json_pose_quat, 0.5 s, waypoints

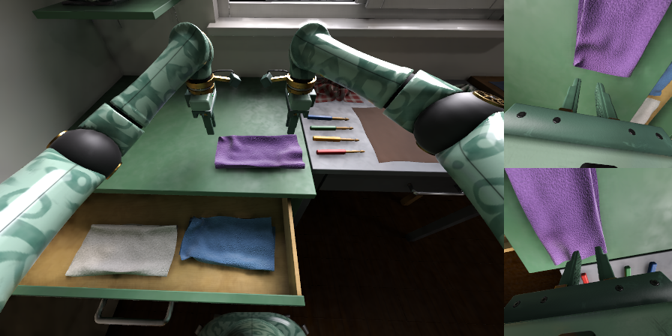R 656 -119 843, 0 1 -100, 100 0 0, 25. L 654 124 844, 0 -1 -100, -100 -1 0, 25. Base. Head 0 52. Camera 222 -1 1194, 61 0 -79, 0 -100 0
{"right": {"position": [0.656, -0.119, 0.843], "rotation": [0.002, -0.709, -0.705, -0.005], "gripper": 0.025}, "left": {"position": [0.654, 0.124, 0.844], "rotation": [0.002, 0.709, -0.705, 0.004], "gripper": 0.025}, "base": [0.000, 0.000, 0.000], "head": [0.000, 0.908]}

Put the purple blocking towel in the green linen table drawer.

{"right": {"position": [0.656, -0.118, 0.843]}, "left": {"position": [0.654, 0.125, 0.844]}, "base": [0.015, -0.010, -0.022]}
